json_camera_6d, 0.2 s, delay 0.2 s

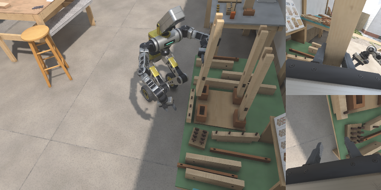R 210 107 1519, 49 58 65, 85 -15 -51, 59. L 450 -236 1431, -12 79 -59, -99 -7 11, 38. Base. Camera 1459, -10 -66 -74
{"right": {"position": [0.210, 0.107, 1.519], "rotation": [0.193, -0.801, 0.567, 0.849, -0.152, -0.505], "gripper": 0.059}, "left": {"position": [0.450, -0.236, 1.431], "rotation": [-0.042, -0.603, -0.796, -0.991, -0.073, 0.108], "gripper": 0.038}, "base": [0.000, 0.000, 0.000]}

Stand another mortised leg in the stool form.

{"right": {"position": [0.210, 0.106, 1.519], "rotation": [0.193, -0.801, 0.567, 0.849, -0.153, -0.505], "gripper": 0.059}, "left": {"position": [0.450, -0.153, 1.401], "rotation": [-0.083, -0.651, -0.754, -0.967, -0.131, 0.219], "gripper": 0.000}, "base": [0.000, 0.000, 0.000]}
